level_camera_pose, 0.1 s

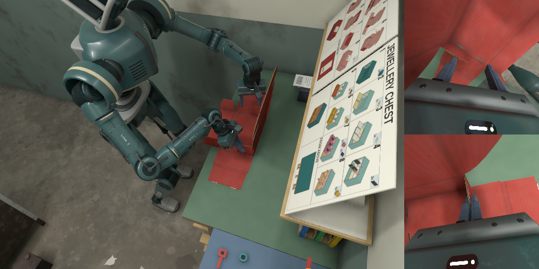R 63 998 642, 55 81 -21, -36 0 -93, 2. L 112 948 843, -1 100 0, -100 -1 0, 66. Base. Camera 1041, -9 81 59, 99 11 0
R516749410555581479464500407002 L528737461499600500400499500066 B500500500

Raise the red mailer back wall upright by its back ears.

R515750411554582479464500407000 L527738461499600500400499500066
